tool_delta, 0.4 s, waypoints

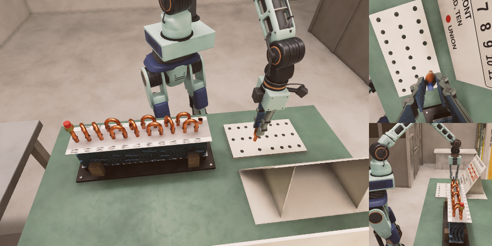R 251 568 508, 1 100 1, 10 1 -100, 23. Base. Camera 713, -1 73 68, 100 1 0

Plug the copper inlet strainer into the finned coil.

R388488398501500500498 B500500500
